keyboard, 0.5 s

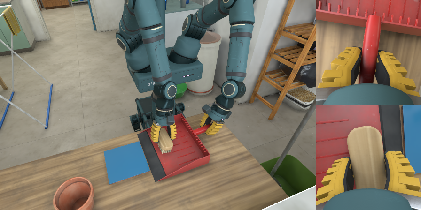R 0 600 520, -6 91 -42, -92 -22 -33, 47. L 183 601 564, -41 90 -15, -34 0 94, 19. Camera 1466, -2 64 77, 100 4 0

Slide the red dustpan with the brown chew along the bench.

R> a33 r37 s12 i2 l6 x10 L> x12
